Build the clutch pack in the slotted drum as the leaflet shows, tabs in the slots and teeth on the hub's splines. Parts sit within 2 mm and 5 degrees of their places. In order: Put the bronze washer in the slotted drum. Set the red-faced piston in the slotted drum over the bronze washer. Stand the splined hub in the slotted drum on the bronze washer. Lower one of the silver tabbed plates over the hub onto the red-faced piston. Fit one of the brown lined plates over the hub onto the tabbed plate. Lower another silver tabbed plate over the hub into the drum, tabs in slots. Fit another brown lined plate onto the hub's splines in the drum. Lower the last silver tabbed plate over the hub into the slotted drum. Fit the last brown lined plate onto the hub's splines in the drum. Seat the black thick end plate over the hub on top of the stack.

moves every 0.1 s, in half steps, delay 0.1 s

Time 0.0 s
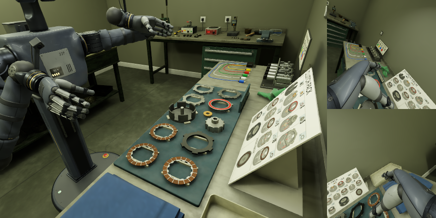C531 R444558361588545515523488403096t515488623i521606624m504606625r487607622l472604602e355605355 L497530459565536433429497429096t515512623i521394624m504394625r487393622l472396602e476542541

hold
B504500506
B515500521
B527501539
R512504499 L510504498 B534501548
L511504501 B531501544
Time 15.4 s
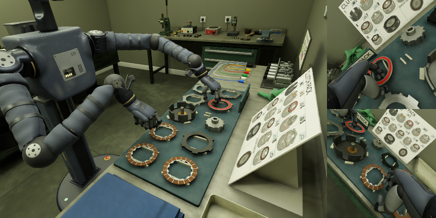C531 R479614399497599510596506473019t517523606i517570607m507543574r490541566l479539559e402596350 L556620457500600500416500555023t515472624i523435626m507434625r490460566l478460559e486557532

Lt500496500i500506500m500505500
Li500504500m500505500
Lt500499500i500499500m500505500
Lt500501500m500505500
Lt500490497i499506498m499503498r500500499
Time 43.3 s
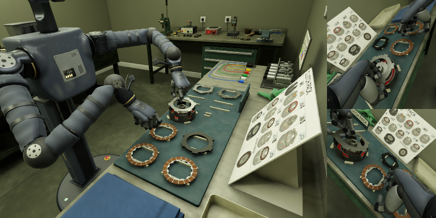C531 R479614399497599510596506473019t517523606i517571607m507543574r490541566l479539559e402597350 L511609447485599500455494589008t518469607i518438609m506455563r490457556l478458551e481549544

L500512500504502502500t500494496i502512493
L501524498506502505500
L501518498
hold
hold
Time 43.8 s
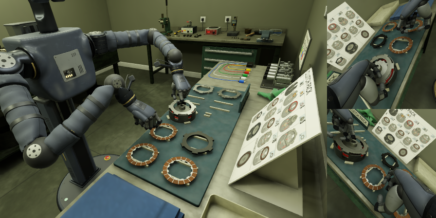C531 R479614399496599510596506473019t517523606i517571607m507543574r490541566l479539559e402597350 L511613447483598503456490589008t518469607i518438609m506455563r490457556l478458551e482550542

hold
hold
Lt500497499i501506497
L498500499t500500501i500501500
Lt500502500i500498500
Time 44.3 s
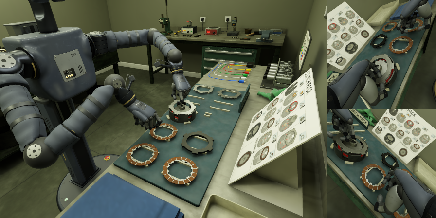C531 R479614399496599510596506473019t517523606i517571607m507543574r490541566l479539559e402597350 L511613447483599503456490589008t517469607i518438609m506455563r490457556l478458551e482550542

Lt500503500i500497500
Lt500505501i500496499
Lt499508501i499490499m500501503r500501502l500501502
Lt499507499i498488498m500501506r501504503l500501504
Lt499504499i498487499r500501505l500501503
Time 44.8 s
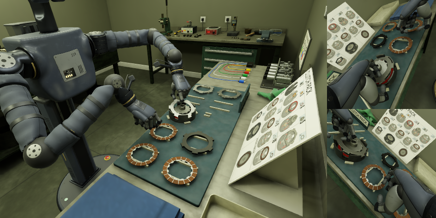C531 R478614399497599510596506473019t517523606i517571607m507543574r490541566l479539559e402597350 L511613447483599502456490589017t517476608i518434608m506456564r490458557l478459552e482550542

Lt500501499i499489499m500500506r500501503l501501505
L503502499502500501500i499496500m500500506r500499505
Lr500501505l501501504
L500502500i500499501r500501505
Li500500501m500500501r500500502
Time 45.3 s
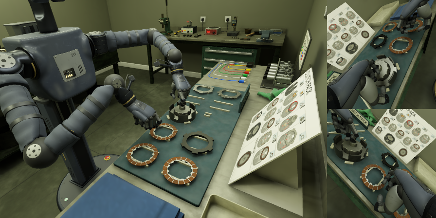C531 R478614399497599510596506473019t517523606i517571607m507543574r490541566l479539559e402597350 L511612447483599502456490589024t517479607i516424607m506456573r490460565l479461559e482550542

Li500501501r500500501l500500501
Li500501501
R503496504 L504496506i500500501
R506490510 L508482520502498501500t500496499i500503499m500500499r500500499l500500499
R512500521 L523476544503496499500t500492498i501508498m500500497r500500497l501500497
R517524533 L538486574501496498500t501488497i502511497
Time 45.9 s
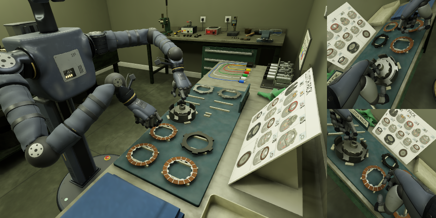C531 R480613401496599510596506473019t517523606i517571607m507543574r490541566l479539559e405596351 L513609452483599503454490588018t517475606i517428606m506456573r490460565l479461559e480549545

R517540530 L549500592501494498500t500501500i500500501m500500501r500500501l500500501
R509540518 L551506598501492498500t499507502m500500503l500500502
R504530506 L550510595503494499500t499508502
L551512593503494499500r500500501e475498530
L550514595503494499500e476494526
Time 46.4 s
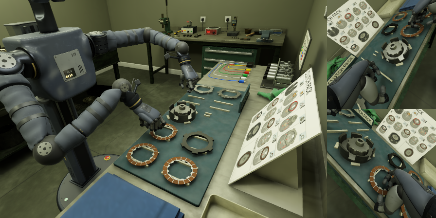C531 R482621405496599510596506473019t517523606i517571607m507543574r490541566l479539559e405600355 L525610475485599503450489586020t516477606i517428607m506456574r490460566l479461559e473550554

L550514595501492498500
L550514595501492498500
L550514595503494499500
L548516594503494499500
L546516589502492496500
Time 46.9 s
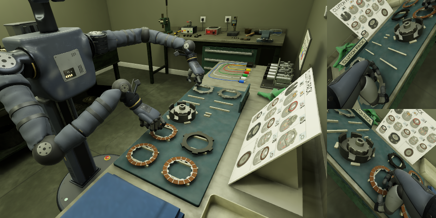C531 R482621405497599510596506473019t517523606i517571607m507543574r490541566l479539559e405600355 L540615503485599503444489582021t516478606i517428607m506456574r490460566l479461559e468551560

L539520572
L523532544
L511530519
L505516504
L500502500502498501500
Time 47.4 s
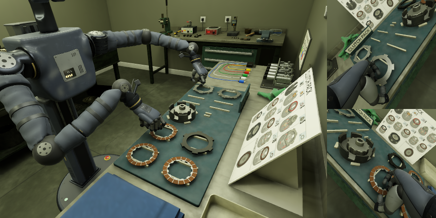C531 R482621405496599510596506473019t517523606i517571607m507543574r490541566l479539559e405600355 L547621514486599503442489580021t516478606i517428607m506456574r490460566l479461559e469553559

hold
hold
hold
R501514498500498500500
R501526498
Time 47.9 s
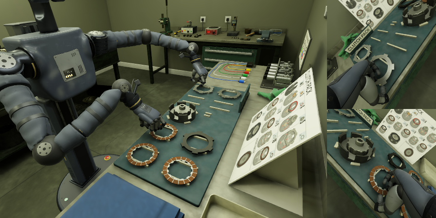C531 R483622405496599510596506473019t517523606i517571607m507543574r490541566l479539559e404600355 L546621514486599504441488580021t516478606i517428607m506456574r490460566l479461559e469553559

R499520497
R500506500
hold
hold
Rt501504500i501496500
R497498501500502500500t501512501i501489501
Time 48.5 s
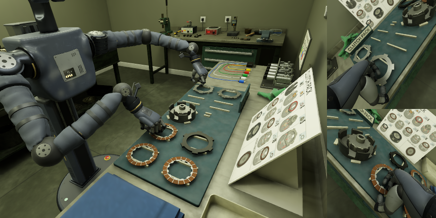C531 R483625405496599510596506473019t517523606i517570607m507543574r490541566l479539559e403601355 L546621514486599504441488580021t516478606i517428607m506456574r490460566l479461559e469553559

Rt501511500i501489500
Rt500508500i500495500
Rt500500499
Rt500497498i501496498m500500499r500500499l500500499
Rm500500497r500500497l500500498
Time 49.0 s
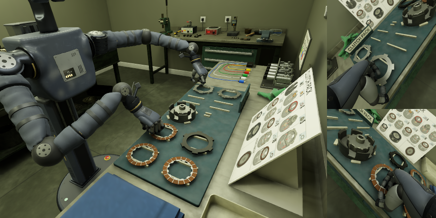C531 R482624405496599510596506473007t517532607i518563608m507543574r490541566l479539559e403601355 L546621514486599504441488580021t516478606i517428607m506456574r490460566l479461559e469553559

Rt500500499i501494498
R500500500t500503499m500500497r500500497l500500498
Rl501501498
Rt501504499i501495499m500500498r500501498
Rt501504498i501494498m500500498r500501498l500501498
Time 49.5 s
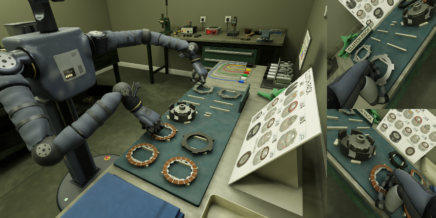C531 R482624405497599510596506473007t517530606i518560608m507543570r490541562l479540556e403601355 L546621514486599504441488580021t516478606i517428607m506456574r490460566l479461559e469553559

Rt501505497m500500498r500501498
R500500500
R500490500502500496500
R501478498502500492500i501493497m500501499r500500499l501500499
R499472497503502490500t500505497i502492496m500501498r500500498
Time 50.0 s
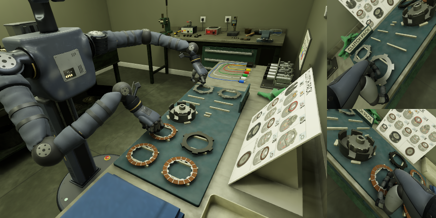C531 R482623405498599511596505473006t518531606i518560609m507543568r490542560l478541555e403601355 L546621514486599504441488580021t516478606i517428607m506456574r490460566l479461559e469553559

R498472499504502491500
R500482500503500495500
hold
hold
hold
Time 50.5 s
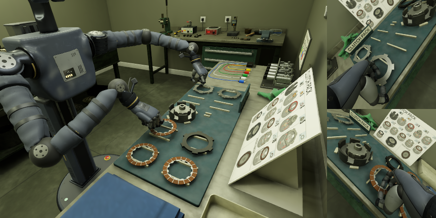C531 R483618405503599513596500472006t518532607i519561609m507544566r490541559l479541554e402601354 L546621514486599504441488580021t516478606i517428607m506456574r490460566l479461559e469553559

R506480510
R514462522499500502500
R529450545498500504500e563470535
R546452566500500504500e581452543
R558466583500502504500e585444554
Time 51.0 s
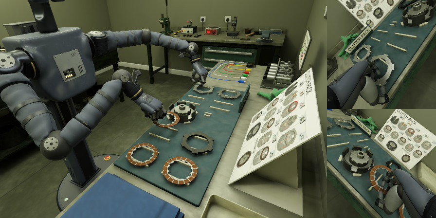C531 R489609414501599512596502472006t518532607i519561609m507544566r490541559l479541554e415594360 L546621514486599504441488580021t516478606i517428607m506456574r490460566l479461559e469553559

R562486588499502506500e576454572
R561496589499500506500e566454576
R557498585500500504500e558442564
R541506562e543446541
R526514534500502500500t500504497i500491494l500500499e524464520
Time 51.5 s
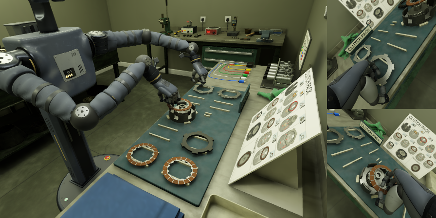C531 R504608436496599511595507471006t518532607i519561609m507544566r490541559l479541554e432580377 L546621514486599504441488580021t516478606i517428607m506456574r490460566l479461559e469553559

R512512512e510484507
hold
hold
Rt500506497i502490495m500500499r500501499
R500500500502498501500 L500502500
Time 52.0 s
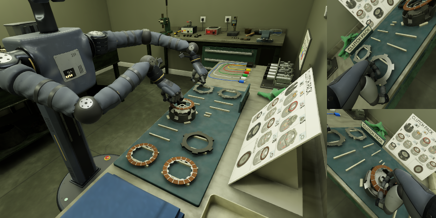C531 R505609438496599512595507471006t518531607i518560608m507544566r490542558l478540553e433578378 L546621514486599504441488580021t516478606i517428607m506456574r490460566l479461559e469553559

R500504500503496504500t500507496i502489494l500501499e500496496 L502514501
R501510498506494505500e500494491 L502524501498502499500
R504512497507492508500t500509495i502488493m500500499r500500499e501490489 L502518501
R503510499507492508500e501490489 L500506500501500498500
R501504498t501509495m500501498r500501498l500500499
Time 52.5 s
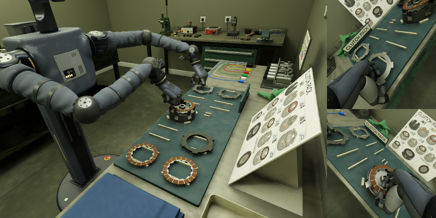C531 R506612438490598516596514477006t518531607i518560608m507544564r490542557l478541552e433576376 L547625514487599504441489580021t516478606i517428607m506456574r490460566l479461559e469554558

hold
hold
hold
hold
Rt500507496i502491495 Lt501496500i500504500
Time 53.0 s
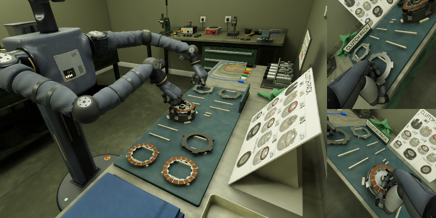C531 R506612438490598517596514477007t518531607i518560608m507545563r490543556l478541551e433576376 L547625514487599504441489580021t516478606i517428607m506456574r490460566l479461559e469554558

Rt500502499i501497499 L500498500499500502500t501488500i501512500
Rt500499500i500501500
Rt500497501i499502500 Li501505500
Rt500496500i499504500 Lt500499499i500502498
Rt500495501i499505500 Lt501497496i502508495m500500498r500499498l500500498
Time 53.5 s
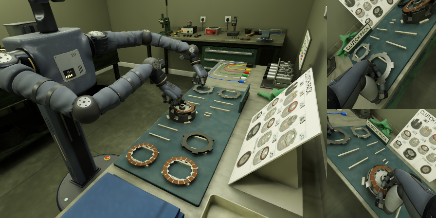C531 R506612438490598517596514477010t518529608i518562608m507545563r490543556l478541551e433576376 L547624514486599503441489580008t517469607i518436608m506456574r490460566l479461559e469554558

Rt499493499i499511499m500499505r500498504l500500503 Lt501491494i503515492m500500497r500500497
Rt499495499i499512499m500498507l500499503 Lt501488493i503515492m500500497l501500497
Ri499510499m500498507r500498507l501498506 Lt501485492i503517492m500500497r500500497
Ri499506500m499500506r500500504 Lt502483492i503517492m500500497r500500497l501499498
Rm499500504r500500504l500500503 Lt502483491m500500497r500500497l501500498
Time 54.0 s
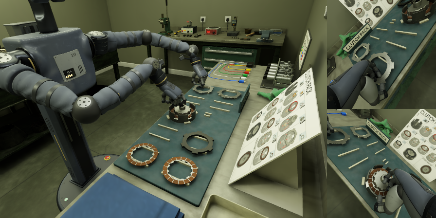C531 R506612438490598517596514477022t517522607i517574607m507543571r490541562l478539557e433576376 L547624514486599504441489580007t517470607i518439607m506456570r490460562l479461556e469554558

Ri500502501m500500503l500500502 Lt502484491m500500497r500500497l500500498
Ri500501501r500500502
Rt500501500i500500501m500500501 L501500498t502485491i503515492m500500497r500499497l500500498
Rr500499501l501500501 L500490500493498497500t502486492i503514493m500500497l500499498
Ri500499502r500499501 L500478500484498492500t502487492i503513493
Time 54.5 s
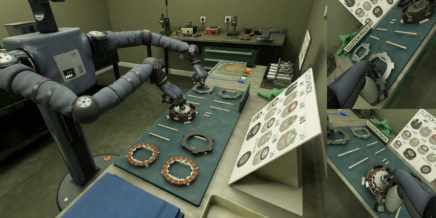C531 R506612438490598517596514477021t517523607i517573607m506543574r490541565l478539559e433576376 L547624514487599502441491580007t517470607i520439608m506456565r491459558l479460553e469554558

Ri500499502 L499470502479498492500t501488493m500499498r499499499l500499499
L498470499481498493500t501489494m500499498r499499499l500499499
Ri500499501 L498482499489498495500t501490494i500513492
L500492500t501491495i499512493r500499499l500499499
Lr500498499
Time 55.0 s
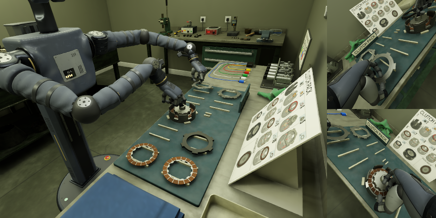C531 R506611438490598517596514477020t517523607i517572608m506543574r490540566l479540559e433576376 L547618514492599490440504580007t518469607i520439609m506455563r490458556l478459551e465553562

Ri500499500
R496500498 L500498496
R490488489499502502500e499484484 L491494482t501492495e501490503
R482478473500504500500e498470463 L481488462502502501500
R463482447498508499500e482482440 L467480440504504502500
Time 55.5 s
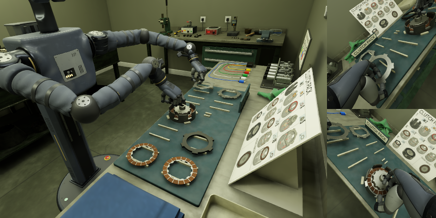C531 R504609435490598516596514475019t517523607i517571608m506543574r490540566l479540559e433573372 L545617510491599490440503580008t518469607i518438609m506455562r490457556l478458551e465552562

R446496423498512499500e465504425 L455476418504504502500
R441504411496514498500 L450472410504504502500
R440506409496514498500 L449472407504506502500
R441510411496514498500 L450472405504506502500
R441514411496516498500 L449474407504504502500
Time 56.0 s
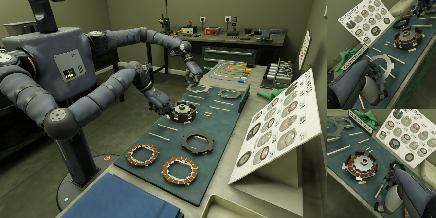C531 R489610413494599515592511463019t517523607i517571608m506543574r490540566l479540559e420576351 L532611487489599495444498583008t518469607i518438609m506455562r490457556l478458551e466550561

R441516411496516498500e433506432 L450480405504504502500
R440516413496516498500e429502435 L450486405504504502500
R440516413496514498500e425502439 L449492402505504503500e538492458
R441516414496514498500e419502443 L448494404505504503500
R445516416496516498500e421502453 L451496408504504502500
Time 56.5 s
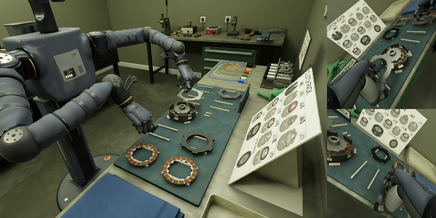C531 R473614389499599512586507450019t517523607i517571608m506543574r490540566l479540559e400577334 L518607461487599500447493584008t518469607i518438609m506455562r490457556l478458551e475549552

R450518425496516498500e423510465 L454498416504504502500
R464528450 L467506440502504501500
R482534473 L482514464
R494524490499500502500 L494512486
L497504496
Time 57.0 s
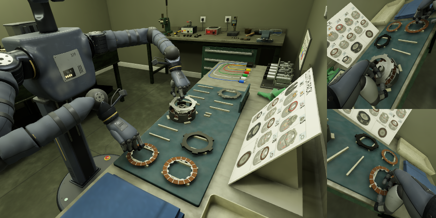C531 R465621377500599511582506444019t517523607i517571608m506543574r490540566l479540559e386580329 L511609447486599503449491586008t518469607i518438609m506455562r490457556l478458551e481549542

R500500500
L499498502500500500500
hold
R500502500
R500512500500502500500 L502504501501504503500
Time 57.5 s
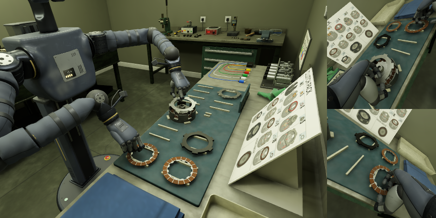C531 R465621376500599511582506444019t517523607i517571608m506543574r490540566l479540559e386580329 L511609447486599503449491586008t518469607i518438609m506455562r490457556l478458551e481549543

R500524500 L502510501502508505500
R498518499 L501514498502510505500
R498506499 L501512498502510505500
L500506500
R499500502
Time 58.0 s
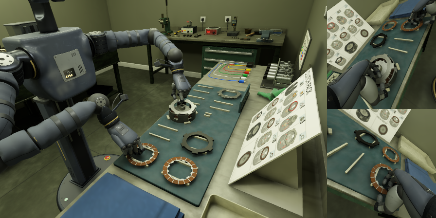C531 R465625376500599511582506443019t517523607i517571608m506543574r490540566l479540559e385581329 L511612447482598506456487589008t518470607i518438609m506455562r490457556l478458551e483550540

L499500502500500500500
hold
Rt500504500i500495500 Lt500494498i502510495
Rt500512500i501487500 Lt500498499i501503498
Lt500501500i500499500
Ri501494499 Lt500502500i499497500
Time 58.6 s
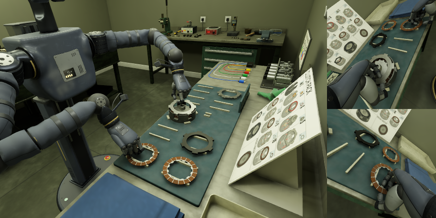C531 R465625376500599511582506443007t517531607i518562609m506543574r490540566l479540559e385581329 L511612447482598506456487589008t518470607i518438609m506455562r490457556l478458551e483550540

Rt501500499i501497498 Lt500504501i499496500
Rt501499497i502493495m500500498r500500498l500500499 Lt500505500i500496500
Rt501504496i502489494m500500497r500500497l500500497 Lt499509500i499489498m500501505r500502504l500502504
Rt500506496m500500497 Lt499506500i499488498m500501506r500501503l500501503
Rt500509497i501490497m500500497r500500497 Lt499503499i499488498m500500506r500502507l501502506
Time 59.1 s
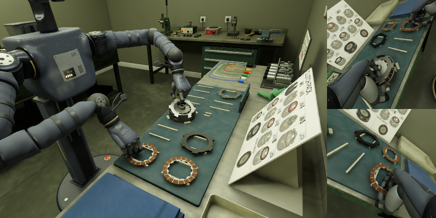C531 R464624377500599511582506443006t518530606i518560607m506543571r491540563l479540557e385581329 L511612447482598505456487589022t517479607i517429607m506456566r490458559l478460553e482550541

Rt500508496m500500497r500500497l501501498 Li499495500m500500506r500501504l501500503
Rm500500497l501501498 Li500500501m500500505r500500504l500500503
Rt501508495i502490495m500500497r500500497l500501498 Lm500501504r500500502l500500502
Li500502501r500500502
Rm500500497r499501498l500500498 Lm500500501r500500502
R501502498 Li500502500m500500501r500500502l501500501
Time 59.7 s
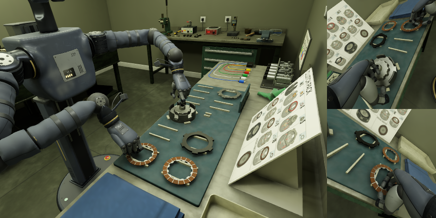C531 R465624377500599511582506443006t518531607i518559608m506543567r491540559l479541554e385581329 L511612447482598505456487589023t517479606i517426607m506457573r490459564l478460558e482550541

R501490498500500496500 Lr500501501
R501478498500500491500 Lr500501501
R500472500500502491500t500507495m500501499r500502499l500501499 Li500501501l500501501
R500472500500502491500
R500482500
